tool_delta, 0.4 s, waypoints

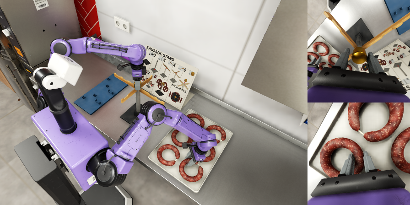R 232 1082 531, -30 95 -6, -18 0 98, 31. L -60 812 850, 0 100 0, -6 0 100, 54. Base. Camera 1104, 3 75 66, 100 -4 0

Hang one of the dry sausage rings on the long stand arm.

R500500501500500500470 L500500499500500386500 B501500500
